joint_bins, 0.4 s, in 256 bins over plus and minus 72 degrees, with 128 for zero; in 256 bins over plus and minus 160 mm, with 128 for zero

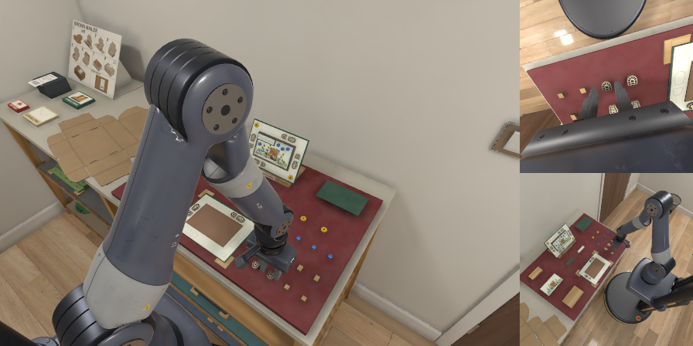R joints 13 41 114 0 25 164, 383 -76 56, 1 0 -100, -4 100 0, 31. Torso joints 545. Base. Camera 61 -285 764, 58 43 -69, 59 -81 -1

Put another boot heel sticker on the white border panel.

127 131 127 126 126 134 72 128 128 128 128
